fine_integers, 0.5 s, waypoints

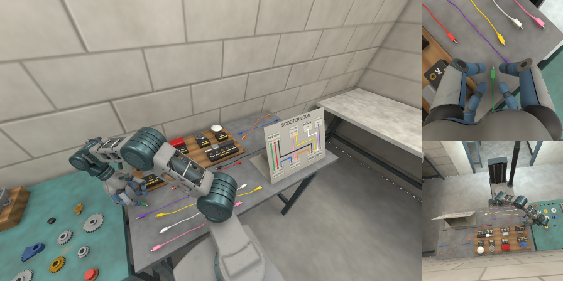R 460 253 908, -34 -36 -87, -9 93 -36, 44, tips 0 -31 158, 31 0 157, 0 32 158, -32 0 157. Base. Head -28 42. Camera 14 124 1554, 65 -34 -67, -46 -89 0
45970,25298,90757,274,-27280,5277,4417,0,-3136,15758,3122,0,15727,0,3180,15760,-3171,0,15735,0,0,0,-4831,7398

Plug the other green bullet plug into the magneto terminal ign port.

45607,24954,89299,236,-27313,5226,3392,0,-2636,15758,2622,0,15727,0,2680,15760,-2671,0,15735,7,0,0,-4831,7399
